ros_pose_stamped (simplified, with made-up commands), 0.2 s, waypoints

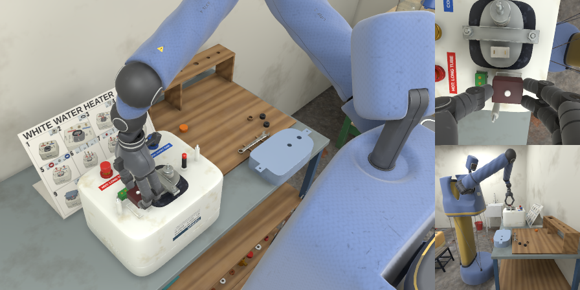R 520 180 268, 1 -2 -100, -100 -8 -1, 44, tips 0 -33 176, 15 33 178, -15 32 178. Base. Camera -84 528 1113, 50 -52 -70, -67 -74 7
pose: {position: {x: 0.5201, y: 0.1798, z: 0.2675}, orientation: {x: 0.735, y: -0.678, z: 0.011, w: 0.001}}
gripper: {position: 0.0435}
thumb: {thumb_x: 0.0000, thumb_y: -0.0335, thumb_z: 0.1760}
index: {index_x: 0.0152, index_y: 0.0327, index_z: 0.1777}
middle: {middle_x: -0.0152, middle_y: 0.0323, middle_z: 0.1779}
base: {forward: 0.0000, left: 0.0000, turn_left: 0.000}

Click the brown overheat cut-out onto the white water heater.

pose: {position: {x: 0.5186, y: 0.1805, z: 0.2565}, orientation: {x: 0.736, y: -0.677, z: 0.008, w: -0.001}}
gripper: {position: 0.0289}
thumb: {thumb_x: 0.0000, thumb_y: -0.0041, thumb_z: 0.1652}
index: {index_x: 0.0152, index_y: 0.0098, index_z: 0.1707}
middle: {middle_x: -0.0152, middle_y: 0.0094, middle_z: 0.1701}
base: {forward: 0.0000, left: -0.0006, turn_left: 0.000}
